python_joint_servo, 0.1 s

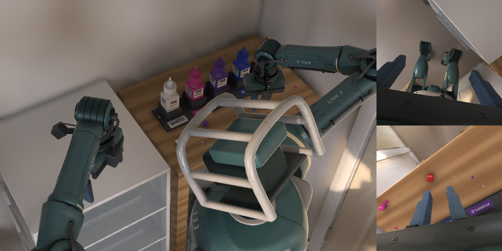R joints 49 138 -63 131 -70 69 50, 173 -487 60, 0 -1 -100, 80 60 -1, 26. L joints 137 24 -97 98 -46 97 -106, 348 58 274, 0 0 -100, 0 -100 0, 110. Torso joints 266. Base. Camera -120 653 1336, 27 -59 -77, -89 -45 3
right.servo_j([0.855, 2.401, -1.102, 2.291, -1.223, 1.204, 0.880])
right.gripper.move(0.026)
left.servo_j([2.389, 0.423, -1.692, 1.706, -0.803, 1.694, -1.857])
left.gripper.move(0.110)
torso.move(0.266)
base.move(0.000, 0.000, 0.000)

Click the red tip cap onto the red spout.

right.servo_j([0.882, 2.429, -1.194, 2.338, -1.275, 1.161, 0.762])
